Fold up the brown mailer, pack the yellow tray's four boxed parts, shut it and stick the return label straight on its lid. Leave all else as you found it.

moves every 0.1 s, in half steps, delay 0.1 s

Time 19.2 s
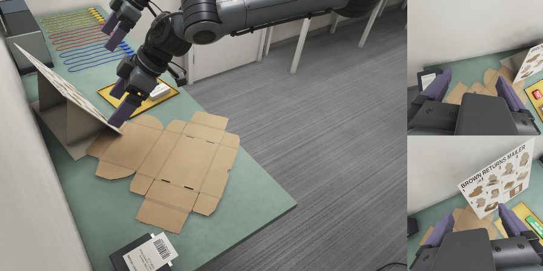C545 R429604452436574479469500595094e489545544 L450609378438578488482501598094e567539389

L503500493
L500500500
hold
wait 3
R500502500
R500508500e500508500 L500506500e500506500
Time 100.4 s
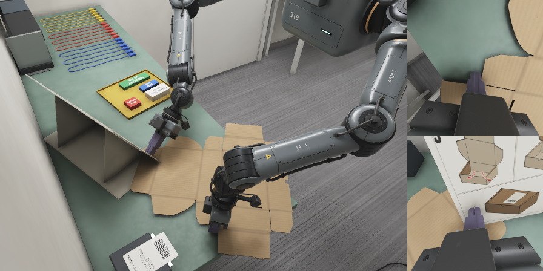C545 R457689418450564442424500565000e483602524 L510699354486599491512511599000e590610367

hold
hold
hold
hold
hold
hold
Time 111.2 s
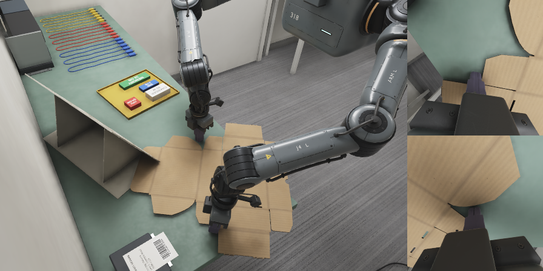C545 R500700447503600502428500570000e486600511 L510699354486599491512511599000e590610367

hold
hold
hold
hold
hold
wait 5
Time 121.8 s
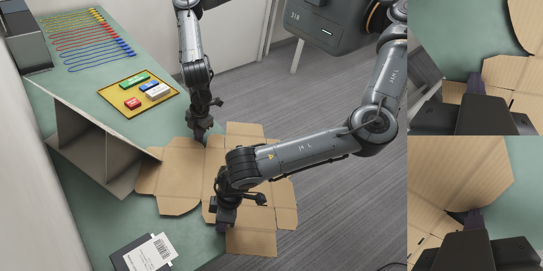C545 R499700447500600502426499567000e486600510 L516700355492599493511508599000e590610367

hold
hold
hold
hold
hold
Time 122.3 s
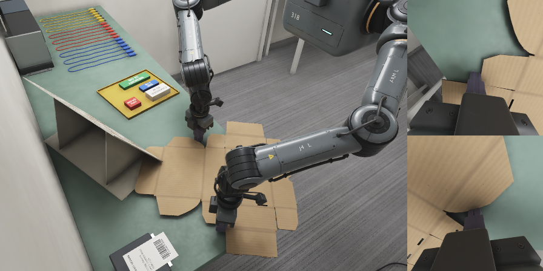C545 R499700447500600502426499567000e486600510 L516700355492599493511508599000e590610367

hold
hold
hold
hold
R464504474
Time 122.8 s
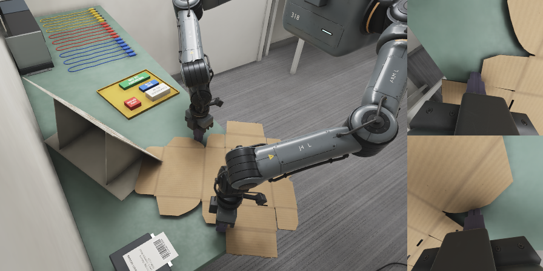C545 R499700447500600501426499567000e486600510 L516700355492599493511508599000e590610367

hold
hold
hold
hold
hold
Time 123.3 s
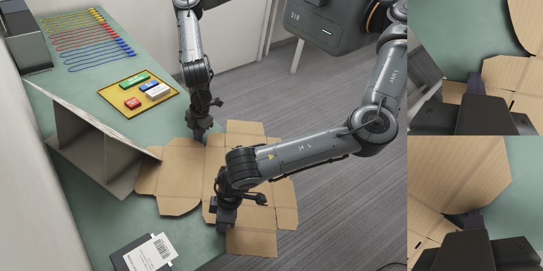C545 R498700446499600501426498568000e486600510 L516700355492599492511508599000e590610367

hold
hold
hold
hold
hold
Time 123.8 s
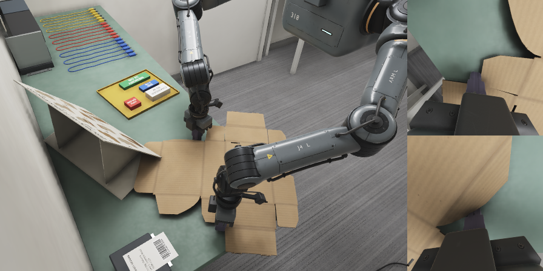C545 R497700445498600500426498568001e486600510 L515700356492599494511507599000e590610367

hold
hold
hold
hold
hold
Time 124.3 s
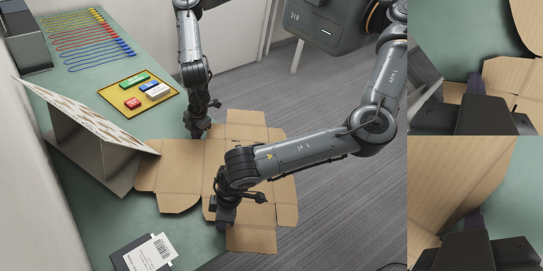C545 R496700444497600500427498568000e486600510 L516700356492600494511507599000e590610367

hold
hold
hold
hold
hold
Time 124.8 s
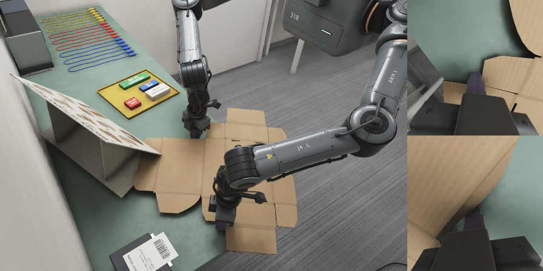C545 R495700444497600499427498568000e486600510 L515700356492600494511506599000e590610367

hold
hold
hold
hold
hold
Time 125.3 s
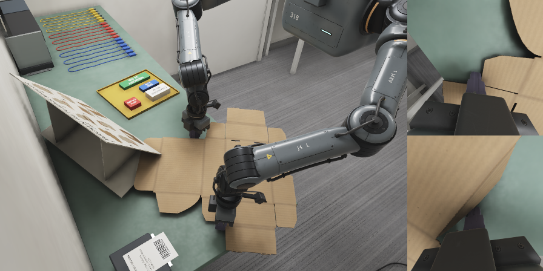C545 R495700444496600499427498568000e486600510 L515700356492600494511506599000e590610367

hold
hold
hold
hold
hold
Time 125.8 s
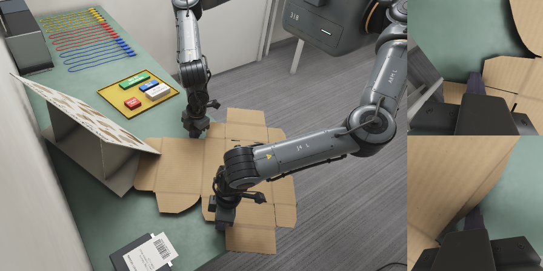C545 R494700444496600499427498569000e486599510 L515700356492600494511506599000e590610367

hold
hold
hold
hold
hold
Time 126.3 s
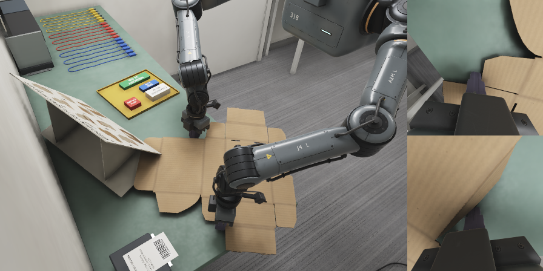C545 R494700444496600499427498569000e486599510 L515700356492600494511506599000e590610367

hold
hold
hold
hold
R502504496 L502504501500500500500
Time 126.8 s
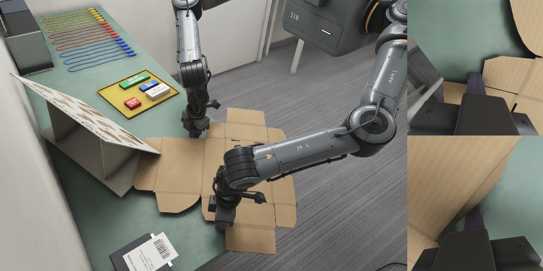C545 R494700444496600499427498569000e486600510 L515700356492600495511506599000e590610367

R504504500500500500500 L500504500499500502500
R506504501501500498500 L498504499
R508504502502500496500 L498504499499500502500
R508504502 L498504499
R510504503501500498500 L496504498499500502500
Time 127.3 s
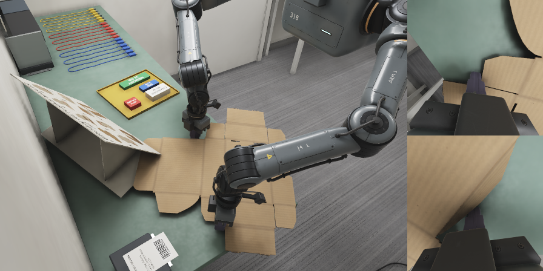C545 R495700444497600500427498568000e486600510 L515700356491599494511507599000e591610367

R512502503502500496500
R512502503 L496502500498500504500
R509502504500500496500 L494502499
R507502503 L494502499498500504500
R507502503502500496500 L494502499
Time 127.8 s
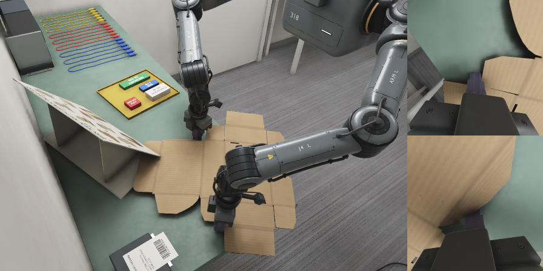C545 R498700445500600501427500568000e486600510 L514700355490599492511509599000e591610367

R507500503 L494502499
R507502503502500496500 L494502499499500502500
R505500503 L494500499498500504500
R505502503
L498502499
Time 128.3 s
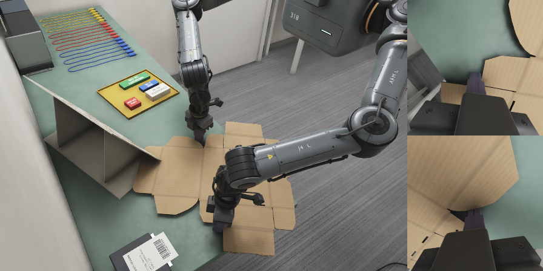C545 R499700446502600502427500569000e486601510 L513700355488599492511510599000e591610367

hold
hold
hold
hold
hold
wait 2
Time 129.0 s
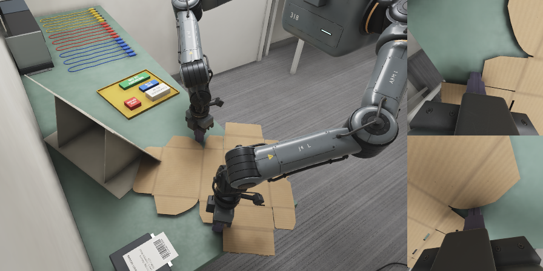C545 R500700446502600502427500569000e486601510 L513700355488599492511510599000e591610367

hold
hold
hold
hold
hold
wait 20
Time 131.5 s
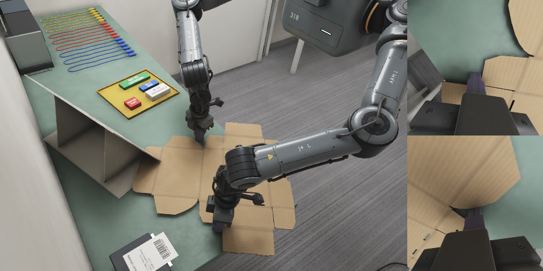C545 R500700446502600502427500569000e486601510 L513700355488599492511510599000e591610367

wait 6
R498502499 L503502499
R496502500500500500500 L506502501500498500500
R494502499499500502500 L507502503501498498500
R490502497498500504500 L507502503
R488502497 L507504503503500499500
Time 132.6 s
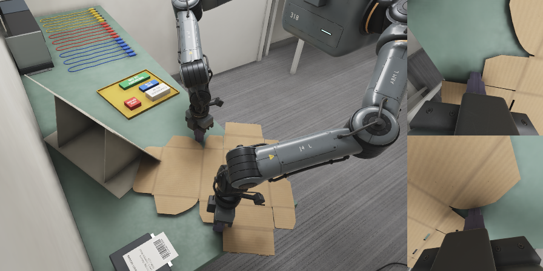C545 R499700446502600502427500568000e486601511 L514700355489599492510509599000e592611366

R487502496498500504500 L509504504
R484502492497500505500 L510504507502498496500
R482502491497500505500 L512504508
hold
hold
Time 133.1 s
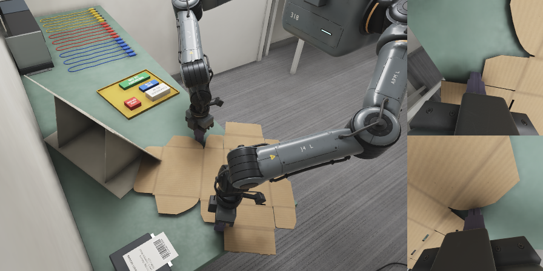C545 R499700447501600502426500567000e486600511 L514700356488599492509509599000e593611366

L508504506
hold
hold
hold
hold
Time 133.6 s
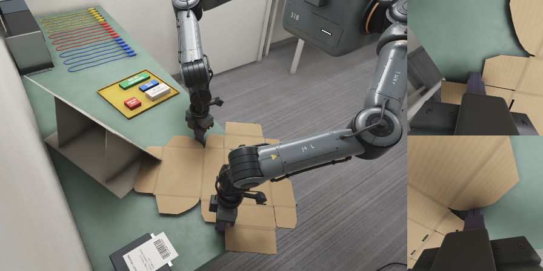C545 R499700447502600502426500567000e486600510 L515700356489599492509509599000e593611366

hold
hold
hold
hold
hold
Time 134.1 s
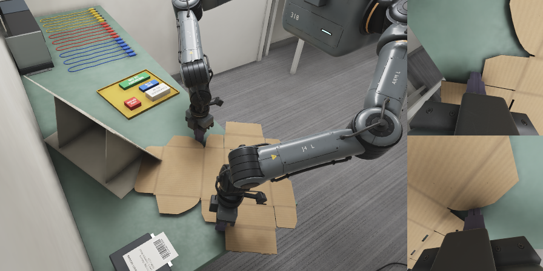C545 R499700447502600502426500567000e486600510 L515700356489599492509509599000e593611366

hold
hold
hold
hold
hold
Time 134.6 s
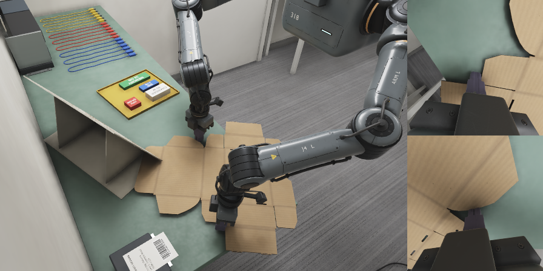C545 R499700447502600502426500567000e486600510 L515700356489599492509509599000e593611366

hold
hold
hold
hold
hold
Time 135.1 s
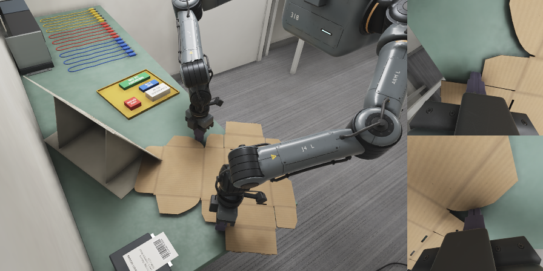C545 R499700447502600502426500567000e486600510 L515700356489599492509509599000e593611366

hold
hold
hold
hold
hold
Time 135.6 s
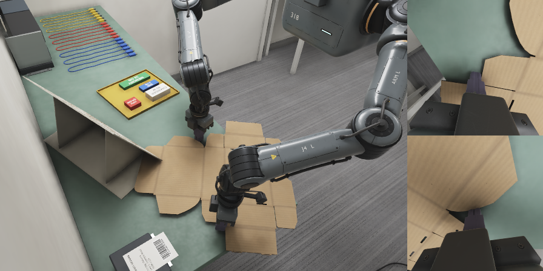C545 R499700447501600502426499567000e486600510 L515700356489599492509509599000e593611366

hold
hold
hold
hold
hold
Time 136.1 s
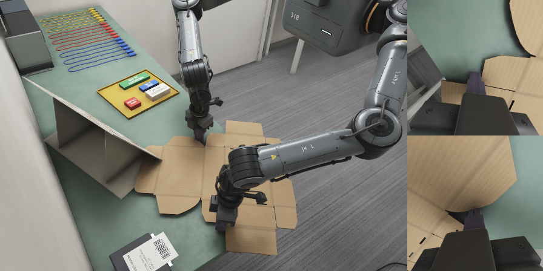C545 R499700447501600502426499567000e486600510 L515700356489599492509509599000e593611366

hold
hold
hold
hold
R484502488
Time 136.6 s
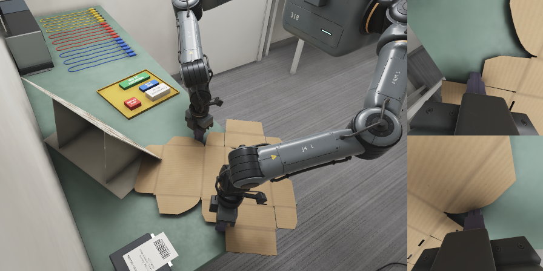C545 R499700447501600502426499567000e486600510 L515700356489599492509509599000e593611366

hold
hold
hold
hold
hold
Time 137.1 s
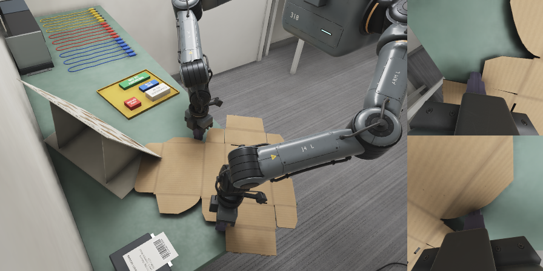C545 R498700446501600501426499567000e486600511 L515700356489599492509509599000e593611366

hold
hold
hold
hold
hold
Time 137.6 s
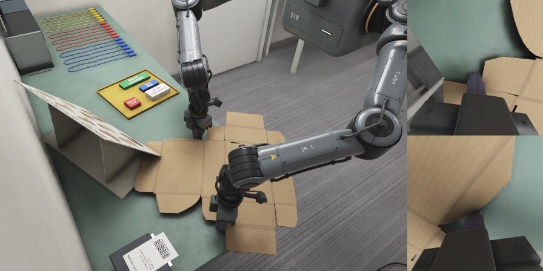C545 R498700446500600501426499567000e486600511 L515700356489599493509508599000e593611366

hold
hold
hold
hold
hold
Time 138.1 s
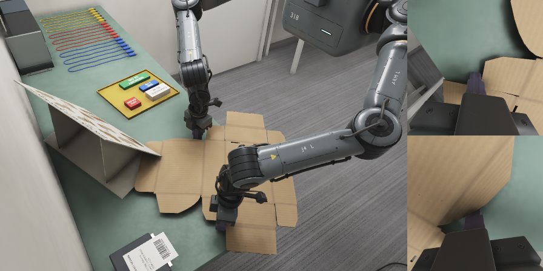C545 R498700446500600501426499567000e486600511 L515700356490599493509508599000e593611366

hold
hold
hold
hold
hold
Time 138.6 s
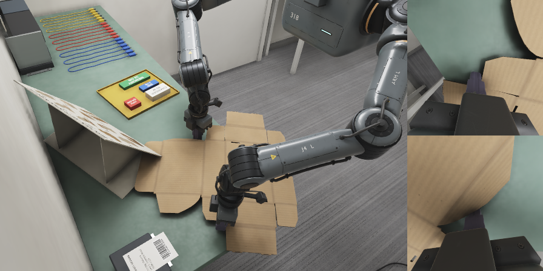C545 R498700446500600501426499567000e486600511 L516700356490599493509508599000e593611366

hold
hold
hold
hold
hold
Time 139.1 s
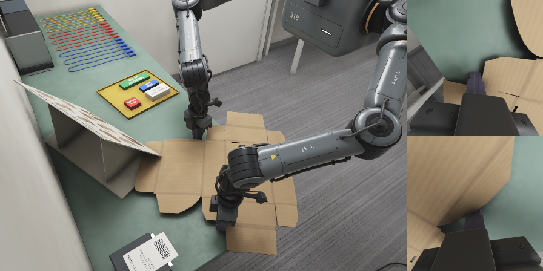C545 R498700446500600501426499567000e486600511 L516700356490599493509508599000e593611366

hold
hold
hold
hold
hold
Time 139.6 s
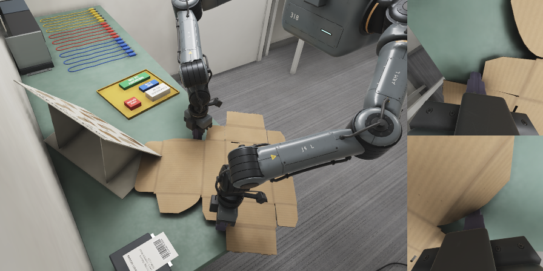C545 R498700446500600501426499567000e486600511 L516700356490599493509508599000e593611366

hold
hold
hold
hold
hold
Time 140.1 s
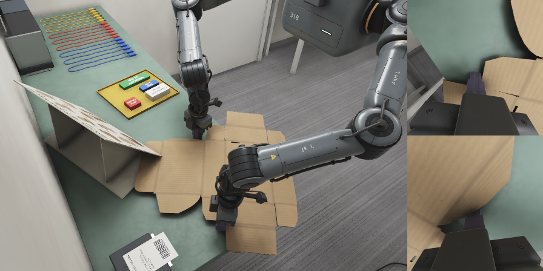C545 R498700446500600501426499567000e486600511 L515700356490599493509508599000e593611366

hold
hold
hold
hold
hold
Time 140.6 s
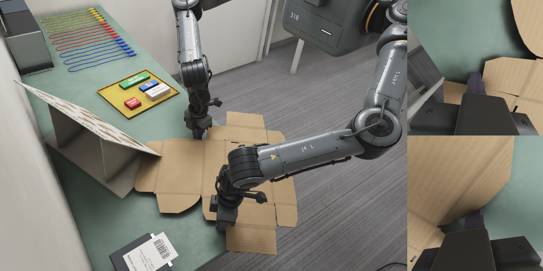C545 R498700446500600501426499567000e486600511 L515700356490599493509508599000e593611366

hold
hold
hold
hold
hold
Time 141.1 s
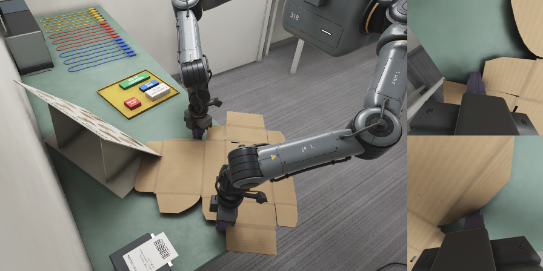C545 R498700446500600501426499567000e486600511 L515700356490599493509508599000e593611366

hold
hold
hold
hold
hold
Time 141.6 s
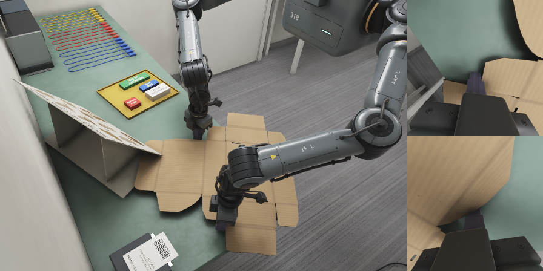C545 R498700446500600501426499567000e486600511 L515700356490599493509508599000e593611366

hold
hold
hold
hold
hold
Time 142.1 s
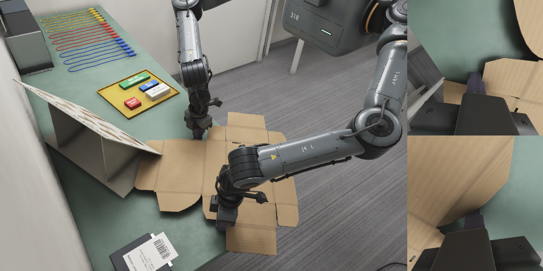C545 R498700446500600501426499567000e486600511 L516700356490599493509508599000e593611366

hold
hold
hold
hold
hold
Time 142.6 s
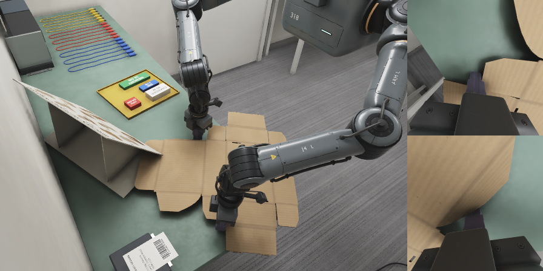C545 R498700446500600501426499567000e486600511 L515700356489599493509508599000e593611366

hold
hold
hold
hold
hold
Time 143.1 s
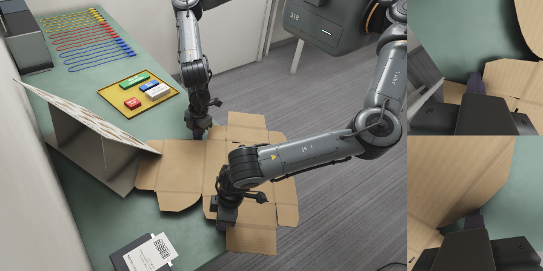C545 R498700446500600501426499567000e486600511 L516700356490599493509508599000e593611366

hold
hold
hold
hold
hold
hold
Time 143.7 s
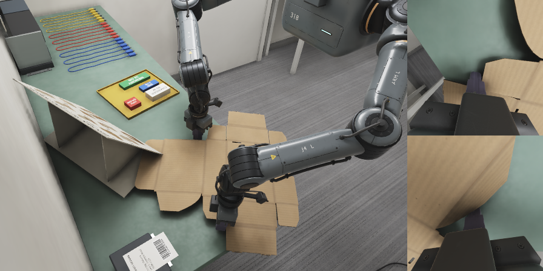C545 R498700446500600501426499567000e486600511 L516700356490599493509508599000e593611366

hold
hold
hold
hold
hold
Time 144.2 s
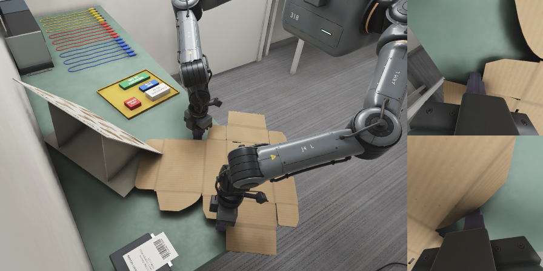C545 R498700446500600501426499567000e486600511 L515700356490599493509508599000e593611366

hold
hold
hold
hold
hold
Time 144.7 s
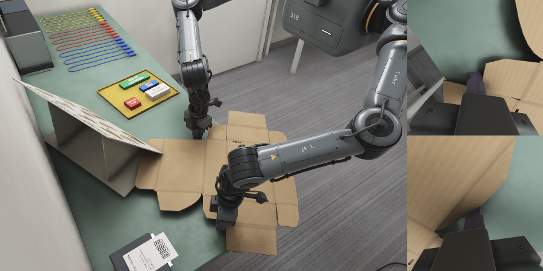C545 R498700446500600501426499567000e486600511 L515700356490599493509508599000e593611366

hold
hold
hold
hold
hold
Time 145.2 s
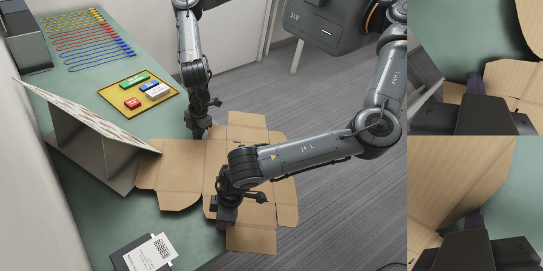C545 R498700446500600501426499567000e486600511 L515700356490599493509508599000e593611366

hold
hold
hold
hold
hold
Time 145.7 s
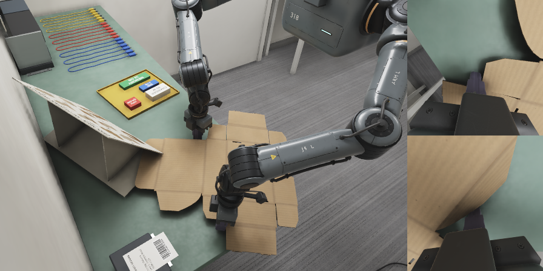C545 R498700446500600501426499567000e486600511 L515700356490599493509508599000e593611366

hold
hold
hold
hold
hold
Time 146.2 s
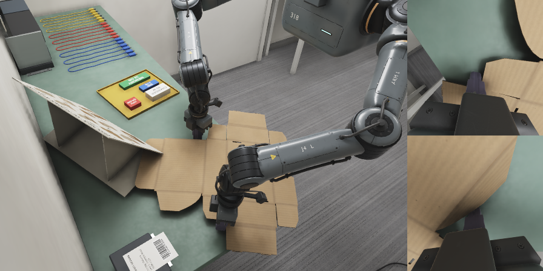C545 R498700446500600501426499567000e486600511 L515700356490599493509508599000e593611366

hold
hold
hold
hold
hold
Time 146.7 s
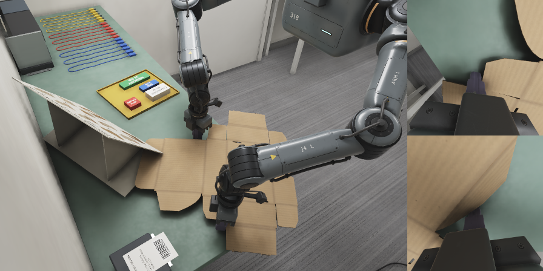C545 R498700446500600501426499567000e486600511 L515700356490599493509508599000e593611366

hold
hold
hold
hold
hold
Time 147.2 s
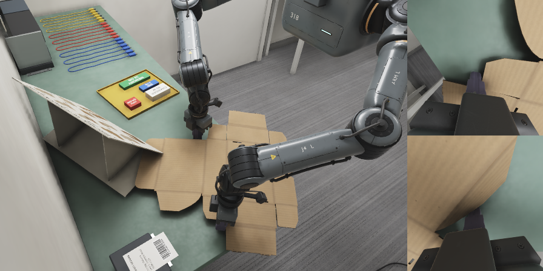C545 R498700446500600501426499567000e486600511 L515700356490599493509508599000e593611366

hold
hold
hold
hold
hold
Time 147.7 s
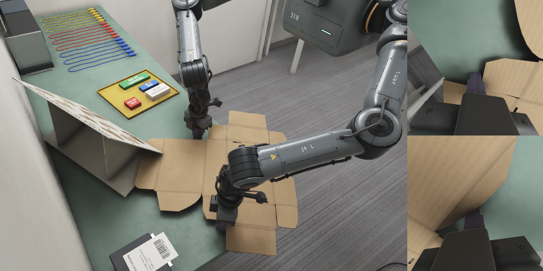C545 R498700446500600501426499567000e486600511 L515700356490599493509508599000e593611366

hold
hold
hold
hold
hold
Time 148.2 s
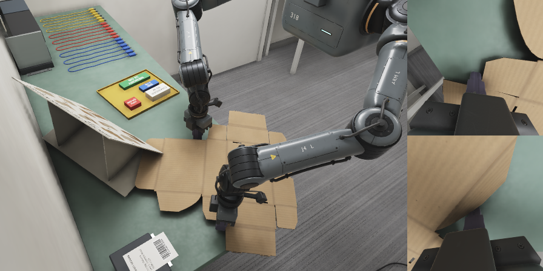C545 R498700446500600501426499567000e486600511 L515700356490599493509508599000e593611366

hold
hold
hold
hold
hold
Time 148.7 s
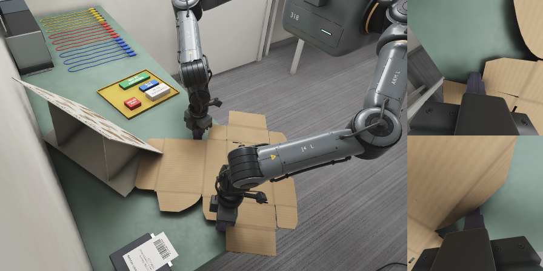C545 R498700446500600501426499567000e486600511 L516700356490599493509508599000e593611366

hold
hold
hold
hold
hold
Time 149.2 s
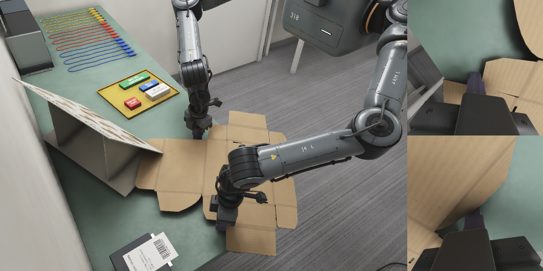C545 R498700446500600501426499567000e486600511 L515700356489599493509508599000e593611366

hold
hold
hold
hold
hold
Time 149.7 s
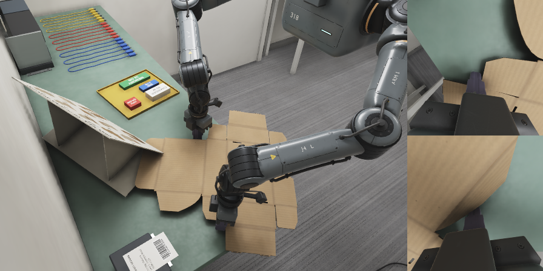C545 R498700446500600501426499567000e486600511 L515700356490599493509508599000e593611366

hold
hold
hold
hold
hold
